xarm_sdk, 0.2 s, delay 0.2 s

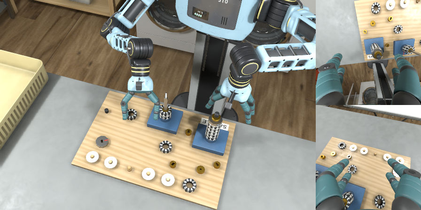R 573 -64 193, 58 28 -76, 43 -90 0, 85, tips 19 -51 131, 19 51 131, -19 51 131, -19 -50 131. L 469 203 263, 0 0 -100, 0 -100 0, 112, tips 19 66 131, 19 -66 131, -19 -66 131, -19 66 131. Camera 1116 266 1111, -53 -26 -81, -44 90 0
right.set_servo_cartesian([573.0, -63.8, 192.7, 179.9, -40.3, 25.8])
right.set_gripper_position(646)
right.move_thumb(18.6, -50.6, 131.0)
right.move_index(18.6, 50.5, 131.1)
right.move_middle(-18.6, 50.6, 131.2)
right.move_ring(-18.6, -50.1, 131.0)
left.set_servo_cartesian([468.9, 202.7, 263.3, 179.9, 0.1, 0.0])
left.set_gripper_position(850)
left.move_thumb(18.6, 66.1, 131.0)
left.move_index(18.6, -66.1, 131.0)
left.move_middle(-18.6, -66.1, 131.0)
left.move_ring(-18.6, 66.1, 131.0)

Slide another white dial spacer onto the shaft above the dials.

right.set_servo_cartesian([657.0, -125.4, 144.4, 180.0, -40.8, 25.8])
right.set_gripper_position(649)
right.move_thumb(18.6, -50.8, 131.0)
right.move_index(18.6, 50.9, 131.1)
right.move_middle(-18.6, 51.2, 132.0)
right.move_ring(-18.6, -50.2, 130.9)
left.set_servo_cartesian([468.8, 202.8, 263.3, 179.9, 0.1, 0.0])
